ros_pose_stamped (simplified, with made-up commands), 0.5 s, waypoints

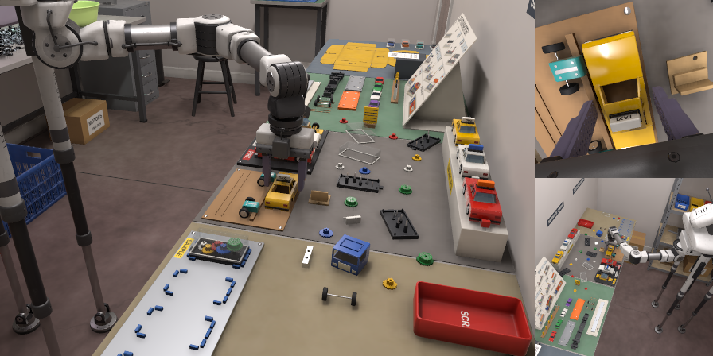R 770 -238 836, 0 1 -100, 97 -25 0, 62. Base. Camera 745 -1128 1322, -1 88 -47, 100 2 1
pose: {position: {x: 0.7701, y: -0.2375, z: 0.8363}, orientation: {x: -0.790, y: -0.613, z: -0.004, w: 0.005}}
gripper: {position: 0.0621}
base: {forward: 0.0000, left: 0.0000, turn_left: 0.000}

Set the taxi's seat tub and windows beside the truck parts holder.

pose: {position: {x: 0.7781, y: -0.1906, z: 0.9022}, orientation: {x: -0.853, y: -0.522, z: -0.003, w: 0.005}}
gripper: {position: 0.0511}
